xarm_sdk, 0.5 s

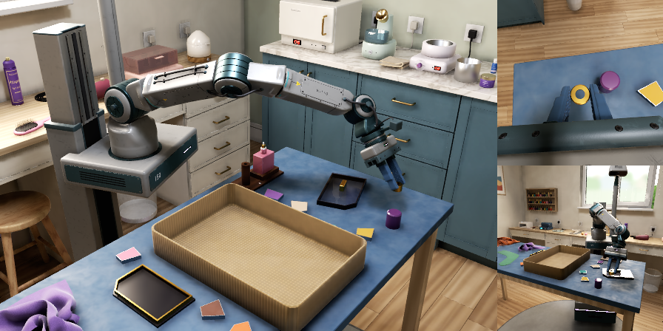R 836 36 95, 57 -25 -78, -40 -92 1, 27. Base. Camera 884 -1238 783, -31 83 -46, 94 35 -1
arm.set_servo_cartesian([836.2, 35.7, 95.3, 179.5, -38.4, -23.3])
arm.set_gripper_position(208)
base.move(0.0, 0.0, 0.0)

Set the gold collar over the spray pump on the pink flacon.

arm.set_servo_cartesian([718.5, 61.0, 114.2, 179.2, -38.0, -24.1])
arm.set_gripper_position(0)
base.move(0.0, -0.1, 0.0)
